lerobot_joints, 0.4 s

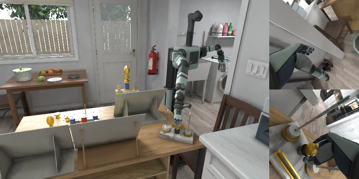R joints 90 35 -27 47 -10 -8 22, 502 -658 863, -9 -8 -99, 69 -73 -1, 33, tips 13 7 104, 13 71 105, 5 36 58, -9 35 50. L joints 99 132 99 136 72 -27 -118, 218 400 1048, 0 1 -100, -77 64 0, 81, tips 13 10 103, 18 -89 104, 3 -90 105, -11 -90 102. Torso joints 814. Base. Camera 1140 -1521 1507, -74 57 -34, 61 79 1
{"right_j1.pos": 89.8, "right_j2.pos": 35.1, "right_j3.pos": -27.0, "right_j4.pos": 47.0, "right_j5.pos": -10.1, "right_j6.pos": -7.5, "right_j7.pos": 22.4, "right_grip.pos": 41, "right_thumb_x.pos": 12.9, "right_thumb_y.pos": 7.5, "right_thumb_z.pos": 104.1, "right_index_x.pos": 13.0, "right_index_y.pos": 70.6, "right_index_z.pos": 105.2, "right_middle_x.pos": 5.3, "right_middle_y.pos": 36.3, "right_middle_z.pos": 57.7, "right_ring_x.pos": -9.0, "right_ring_y.pos": 34.8, "right_ring_z.pos": 50.5, "left_j1.pos": 98.6, "left_j2.pos": 132.2, "left_j3.pos": 99.1, "left_j4.pos": 135.8, "left_j5.pos": 72.3, "left_j6.pos": -26.8, "left_j7.pos": -117.7, "left_grip.pos": 100, "left_thumb_x.pos": 12.6, "left_thumb_y.pos": 10.3, "left_thumb_z.pos": 103.3, "left_index_x.pos": 17.7, "left_index_y.pos": -89.0, "left_index_z.pos": 104.3, "left_middle_x.pos": 3.4, "left_middle_y.pos": -89.5, "left_middle_z.pos": 105.3, "left_ring_x.pos": -10.5, "left_ring_y.pos": -90.1, "left_ring_z.pos": 102.1, "t1.pos": 814.4, "forward.pos": 0.0, "left.pos": 0.0, "turn_left.pos": 0.0}

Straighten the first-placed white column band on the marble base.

{"right_j1.pos": 97.8, "right_j2.pos": 34.0, "right_j3.pos": -30.2, "right_j4.pos": 53.8, "right_j5.pos": -10.0, "right_j6.pos": -7.5, "right_j7.pos": 21.0, "right_grip.pos": 41, "right_thumb_x.pos": 12.8, "right_thumb_y.pos": 7.7, "right_thumb_z.pos": 105.0, "right_index_x.pos": 12.0, "right_index_y.pos": 70.9, "right_index_z.pos": 105.2, "right_middle_x.pos": 5.2, "right_middle_y.pos": 36.3, "right_middle_z.pos": 62.6, "right_ring_x.pos": -8.8, "right_ring_y.pos": 33.9, "right_ring_z.pos": 54.9, "left_j1.pos": 98.6, "left_j2.pos": 132.3, "left_j3.pos": 99.0, "left_j4.pos": 135.7, "left_j5.pos": 72.2, "left_j6.pos": -26.8, "left_j7.pos": -117.8, "left_grip.pos": 100, "left_thumb_x.pos": 12.6, "left_thumb_y.pos": 10.3, "left_thumb_z.pos": 103.3, "left_index_x.pos": 17.7, "left_index_y.pos": -89.0, "left_index_z.pos": 104.3, "left_middle_x.pos": 3.4, "left_middle_y.pos": -89.5, "left_middle_z.pos": 105.3, "left_ring_x.pos": -10.6, "left_ring_y.pos": -90.1, "left_ring_z.pos": 102.1, "t1.pos": 814.4, "forward.pos": -0.1, "left.pos": 0.0, "turn_left.pos": 0.0}
